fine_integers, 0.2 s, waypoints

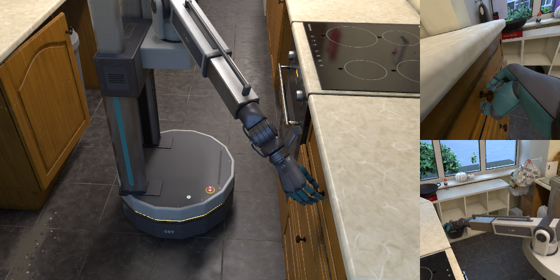R 540 -658 63, 76 0 -65, -1 -100 -1, 33, tips 15 23 121, 21 71 123, 4 71 123, -12 70 120, -28 73 108. Camera 287 -1462 893, -6 77 -63, 100 7 0
53985,-65798,6257,-28464,171,-13162,3335,1514,2252,12139,2113,7076,12300,414,7098,12298,-1232,7050,11980,-2790,7265,10789

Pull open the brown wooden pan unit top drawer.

54296,-65784,6073,-28465,183,-13164,2678,1514,2552,12239,2113,6576,12300,414,6598,12298,-1232,6450,11980,-2789,7154,10769
